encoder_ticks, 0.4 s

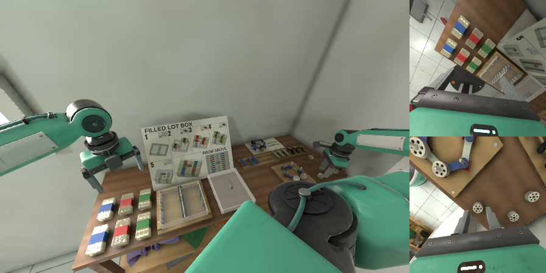R joints 66 131 -104 89 109 -59 -79, 36 -823 42, 0 0 -100, 50 -87 0, 39. L joints 99 11 -84 98 99 -96 88, 497 -64 235, 0 0 -100, 0 -100 0, 110. Torso joints 540. Base. Camera 116 -64 588, 59 -56 -58, -69 -73 0
2803,3542,863,3060,3283,1377,1145,39,3169,2170,1091,3159,3179,954,3049,110,540,0,0,2048

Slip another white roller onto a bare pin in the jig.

2816,3528,834,3051,3279,1398,1145,39,3169,2170,1091,3159,3179,954,3049,110,540,0,0,2048
